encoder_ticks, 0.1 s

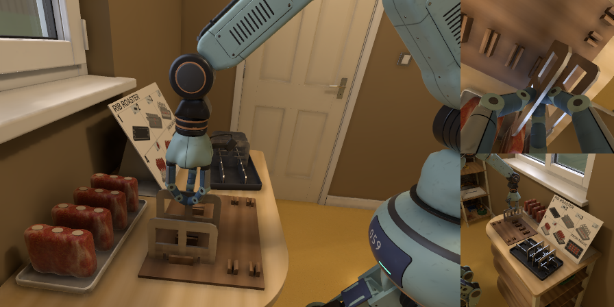R joints -1 33 94 0 44 -88, 520 14 129, 1 0 -100, 0 100 0, 0, tips 0 -9 146, 6 5 145, -4 4 146. Torso joints 277. Base. Camera 445 455 435, -1 -92 -40, -99 -4 10
2032,2425,3123,2048,2551,1041,0,0,-9,146,6,5,145,-4,4,146,277,0,0,2048

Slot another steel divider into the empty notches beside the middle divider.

2068,2406,3139,2057,2557,997,35,0,18,126,-25,-14,116,26,-15,115,277,0,0,2048
